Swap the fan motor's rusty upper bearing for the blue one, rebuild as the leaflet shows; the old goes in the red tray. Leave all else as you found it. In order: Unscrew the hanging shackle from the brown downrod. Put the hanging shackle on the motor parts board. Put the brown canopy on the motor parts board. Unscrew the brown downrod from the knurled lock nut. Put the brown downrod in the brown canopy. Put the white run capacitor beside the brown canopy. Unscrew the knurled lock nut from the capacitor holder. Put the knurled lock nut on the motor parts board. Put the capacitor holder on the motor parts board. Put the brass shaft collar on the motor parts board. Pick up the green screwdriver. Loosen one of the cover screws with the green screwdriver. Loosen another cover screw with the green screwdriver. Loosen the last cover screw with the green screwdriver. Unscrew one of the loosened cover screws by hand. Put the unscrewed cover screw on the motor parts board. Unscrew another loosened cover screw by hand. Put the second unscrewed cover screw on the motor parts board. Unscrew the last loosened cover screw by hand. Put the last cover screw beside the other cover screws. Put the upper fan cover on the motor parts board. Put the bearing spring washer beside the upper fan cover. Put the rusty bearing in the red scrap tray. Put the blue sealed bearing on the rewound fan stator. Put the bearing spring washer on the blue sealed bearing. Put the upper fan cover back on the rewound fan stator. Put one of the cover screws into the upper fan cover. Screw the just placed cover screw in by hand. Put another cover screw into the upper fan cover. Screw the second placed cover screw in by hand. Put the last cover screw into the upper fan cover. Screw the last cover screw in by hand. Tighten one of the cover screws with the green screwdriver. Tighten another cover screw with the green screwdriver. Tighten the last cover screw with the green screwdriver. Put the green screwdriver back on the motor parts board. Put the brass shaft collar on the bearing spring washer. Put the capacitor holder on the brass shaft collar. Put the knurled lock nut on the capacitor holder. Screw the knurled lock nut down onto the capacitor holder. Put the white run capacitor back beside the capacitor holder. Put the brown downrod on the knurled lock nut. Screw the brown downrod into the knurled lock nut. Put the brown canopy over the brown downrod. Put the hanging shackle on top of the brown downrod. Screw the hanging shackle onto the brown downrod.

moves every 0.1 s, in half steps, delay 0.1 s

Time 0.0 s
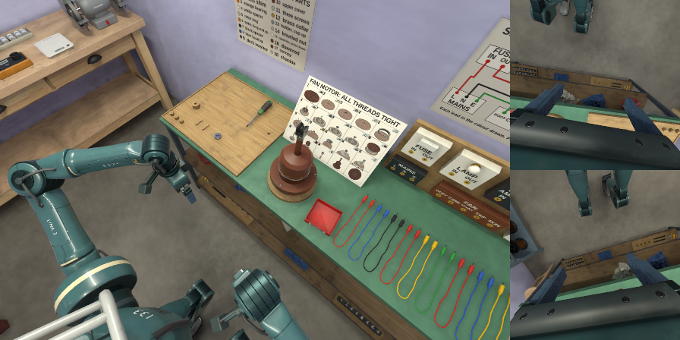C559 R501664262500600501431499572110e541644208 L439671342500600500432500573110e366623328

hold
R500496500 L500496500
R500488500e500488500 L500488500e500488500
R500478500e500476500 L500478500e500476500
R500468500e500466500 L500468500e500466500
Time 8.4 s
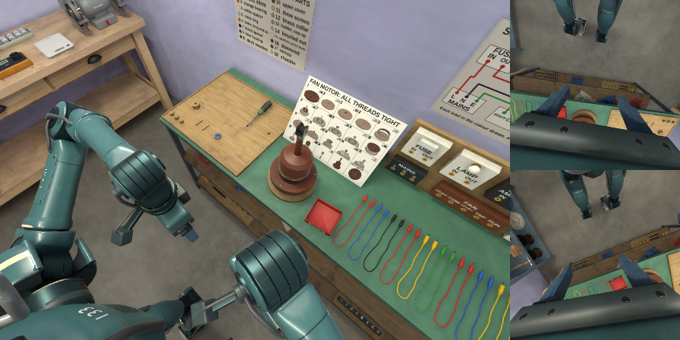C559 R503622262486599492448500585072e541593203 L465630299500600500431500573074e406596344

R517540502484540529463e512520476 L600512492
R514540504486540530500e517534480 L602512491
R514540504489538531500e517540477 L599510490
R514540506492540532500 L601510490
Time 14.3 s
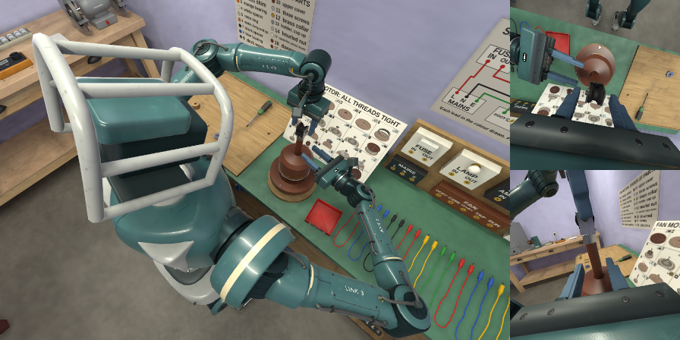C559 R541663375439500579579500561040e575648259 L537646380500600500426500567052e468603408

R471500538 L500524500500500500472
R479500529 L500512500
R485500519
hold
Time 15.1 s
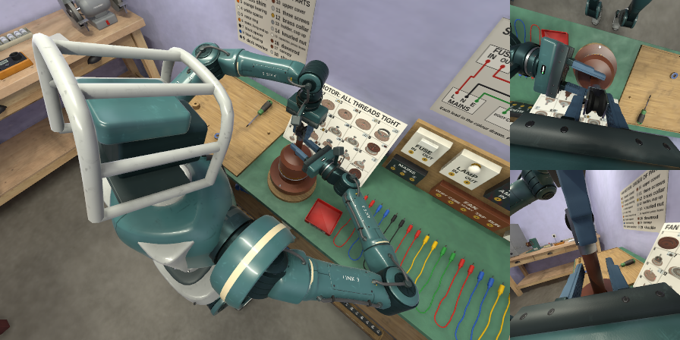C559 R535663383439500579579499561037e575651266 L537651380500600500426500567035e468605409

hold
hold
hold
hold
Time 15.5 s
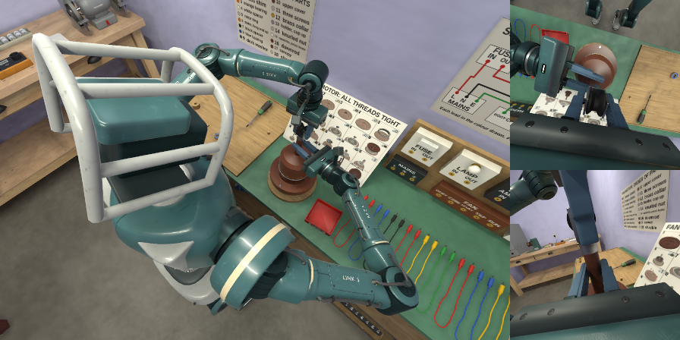C559 R535663383438499579579499562022e575651266 L537651380500600500426500567035e468605409

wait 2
L500500500500456500500
L500500500500414500500
L500500500500394500500
L500500500500392500500
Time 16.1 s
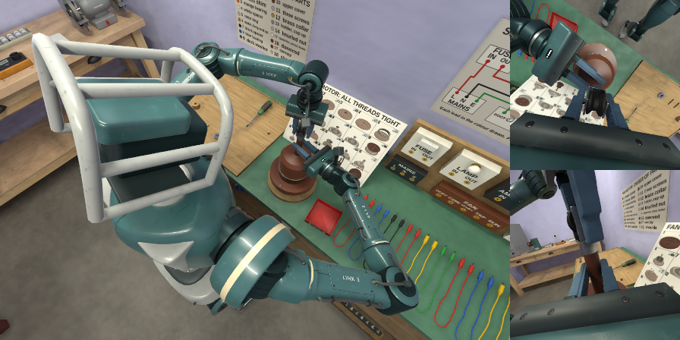C559 R535663383438499578578500562022e575651266 L537651380499600500401499514035e468604408

L500500500500392500500e497480495
Re503492501 L500500500502394499500
L499500498502396499500
L500500500502394499500
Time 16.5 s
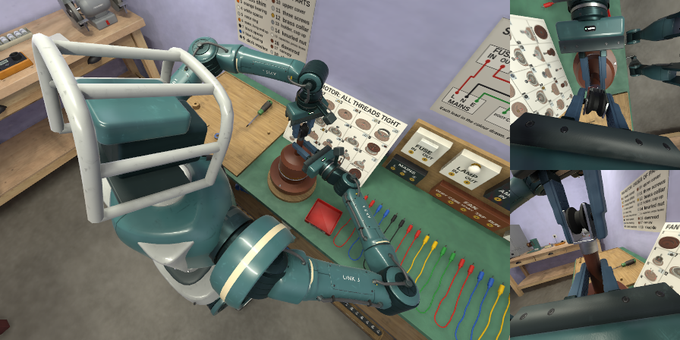C559 R535663383438499579579500562022e575650266 L537650380499600500415499448035e467600408

L500500500502394499500
L503500501502396499500
L503500501502394499500
L501500502502394499500
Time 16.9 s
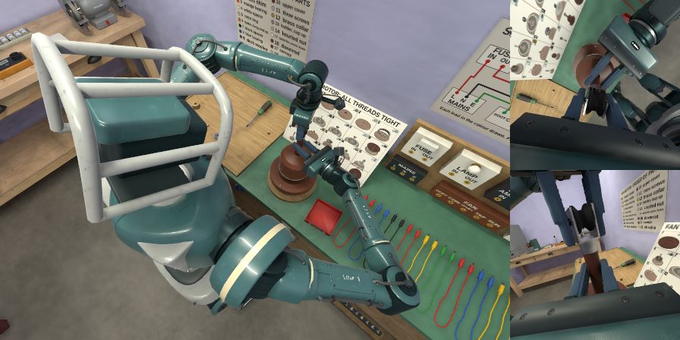C559 R535663383439499579579500561022e575650266 L537650380499600499476499403035e467597407

L501500502502392499500
L502500504502394499500
L502500504502394499500e498476488
L502500504503394501500
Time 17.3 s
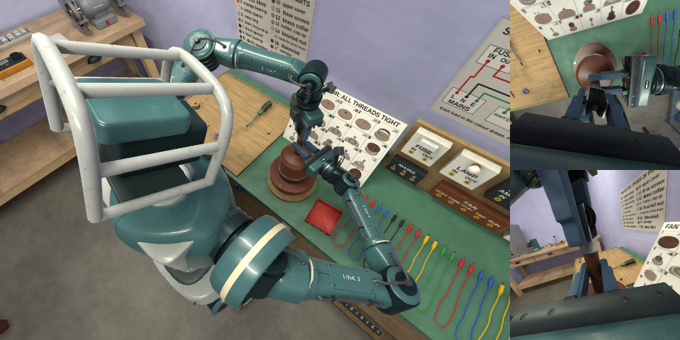C559 R535663383439500579579501561022e575650266 L537650380500600499553500415035e466593405

L502500504503394501500
L500500504503394501500
L500498504502394499500
L500498504503394501500
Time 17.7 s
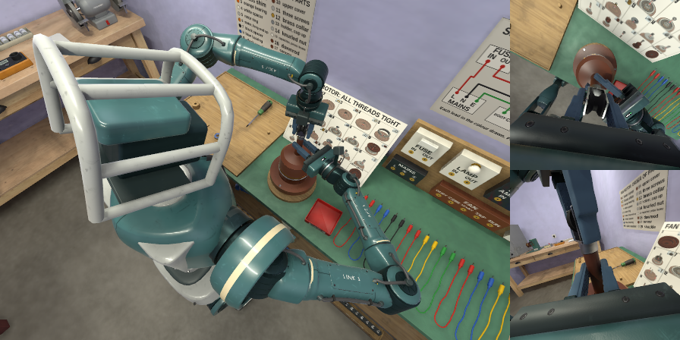C559 R535663383439500579579500561022e575650266 L537650380500600499597500477035e466589403

L500498504503394501500
L500498504503396501500
L498498505500394500500
L498498505500400500517e499472480
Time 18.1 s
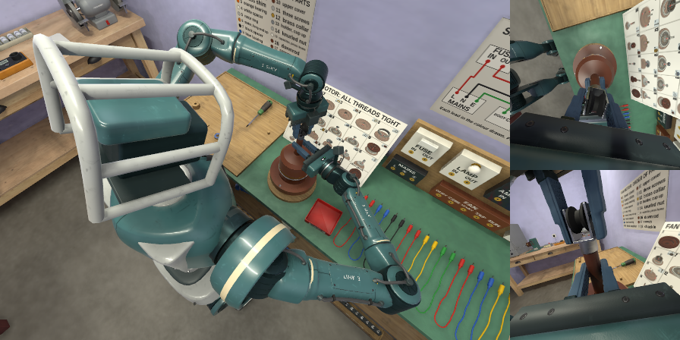C559 R535663383439500579579500561022e575650266 L537650380500600499580501560035e465584399

L498498505503436501500
hold
L500502500500498500500
L500502500500508500500
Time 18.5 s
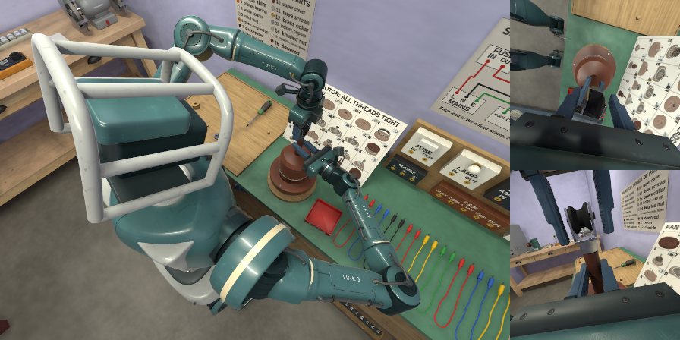C559 R535663383438499579579500562022e575650266 L537650380500600500568500574052e465581397

L500500500500544500500
L499500498498584501500
L500500500498602501500
L500500500500604500500
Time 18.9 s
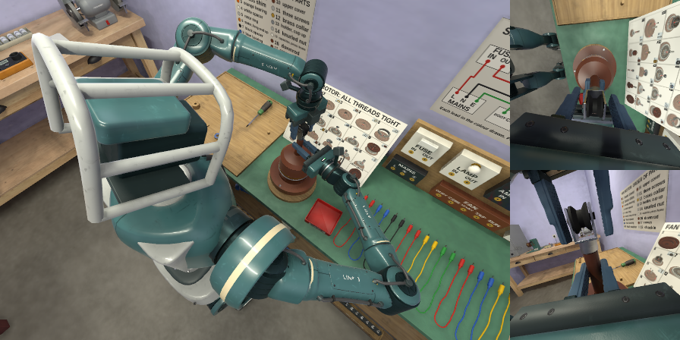C559 R535663383439499579579500561022e575650266 L537650380499600500595501532052e465585400

L502500499500606500500
L501502497500606500500
L500500500500604500500
L498500501500604500500
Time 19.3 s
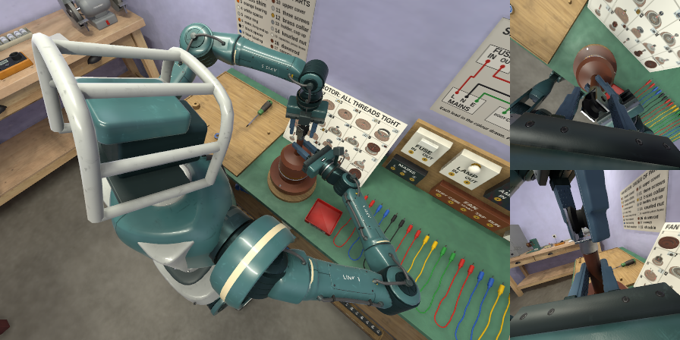C559 R535663383439499579579500561022e575650266 L537650380500600500590500455052e466590403

L500500500498606501500
L502500499498608501500
L502500499500604500500
L500502500500606500500
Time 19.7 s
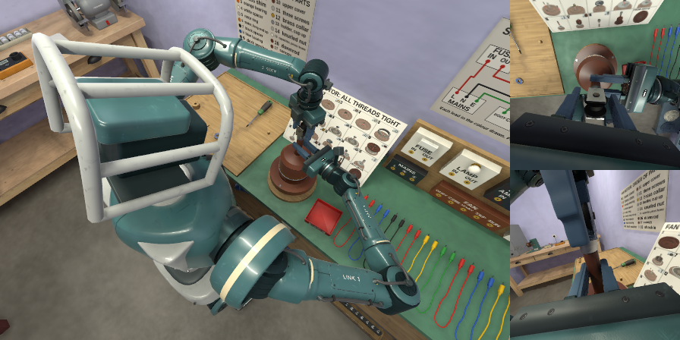C559 R535663383439499579579500561022e575650266 L537650380499600500522500403052e467595406

L500500500500606500500e500510504
L500500500500606500500
L500500500500606500500
L500502500498606501500
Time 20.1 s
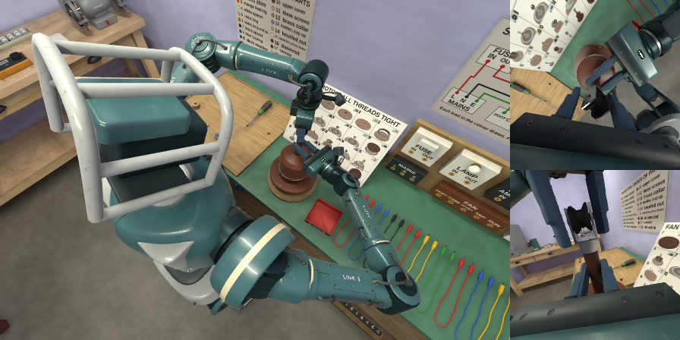C559 R535663383439499579579500561022e575650266 L537650380500600500455500411052e467598407

L500500500498604501500
L500500500498606501500
L500500500500606500500
L500500500500604500500
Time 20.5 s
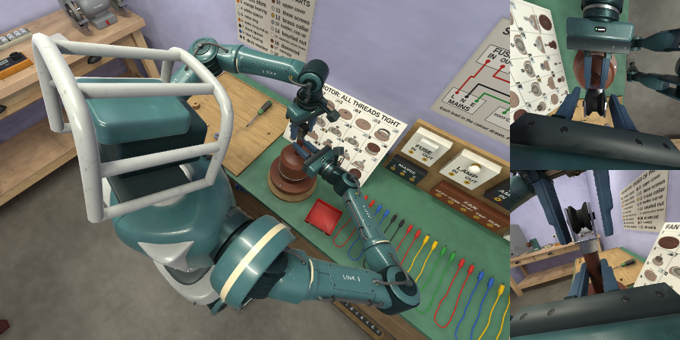C559 R535663383439499579579500561022e575650266 L537650380500600500403500477052e468601408

L500500500500606500500
L500502500498606501500
L500500500498606501500
L500500500500600500500
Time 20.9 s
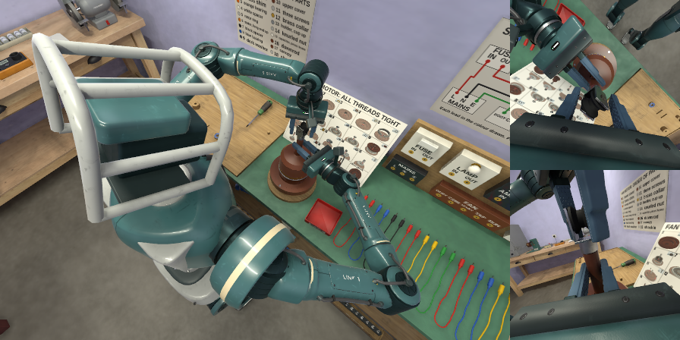C559 R535663383439499579579500561022e575650266 L537650380499600500411499545052e468605409

L502500499500560500500
L500500500500522500500
L500500500500504500500
L500500500500500500473
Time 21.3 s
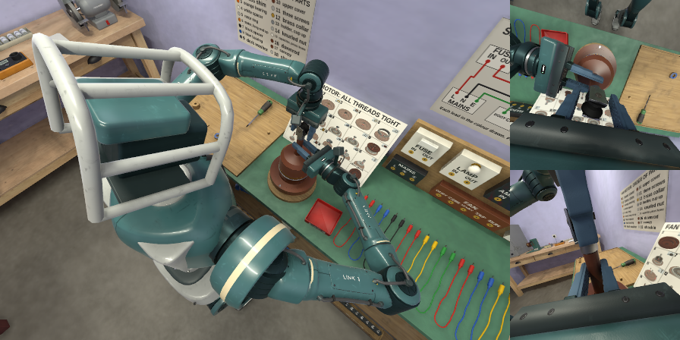C559 R535663383439499579579500561022e575650266 L537650380499600500427500568052e468606409

hold
hold
hold
hold
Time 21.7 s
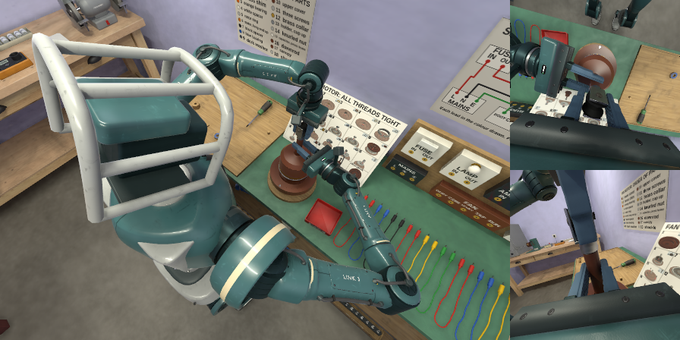C559 R535663383438499579579500562022e575650266 L537650380499600500426500567033e468606409

hold
L500500500500494500500e497492499
L500500500500456500500
L500500500500416500490
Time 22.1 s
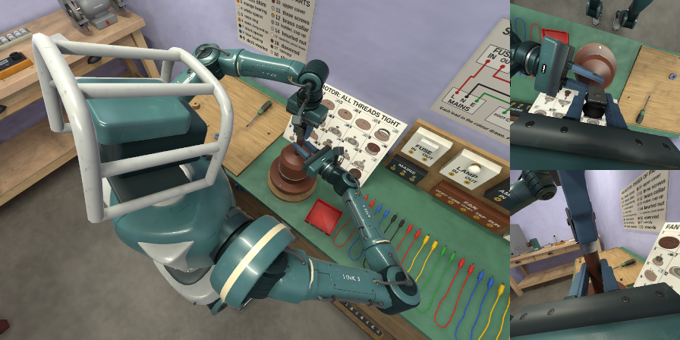C559 R535663383438500579579500562022e575650266 L537650380499600500413500550033e468604409

L500500500500400500500
L500500500500394500500
L500500500502394499500
L500500500502394499500
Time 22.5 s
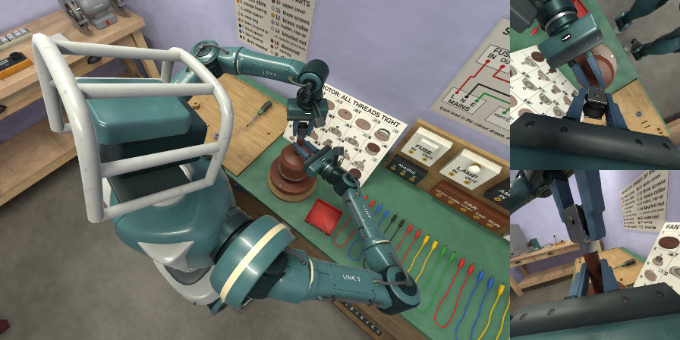C559 R535663383438499579579500562022e575650266 L537650380499600500401499485033e468602408

L501500502502394499500e495480496
L501500502502394499500
L501500502502394499500
L501500502502394499500
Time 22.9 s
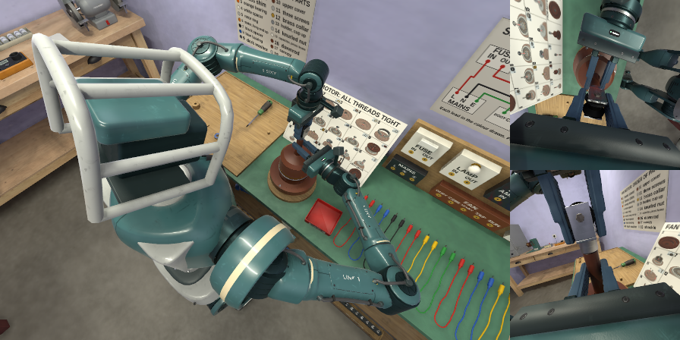C559 R535663383438499579579500562022e575650266 L537650380499600499442499419033e467599407

L501500502502394499500
L501500502503394501500
L499500503503396501500
L499500503503394501500e495476491
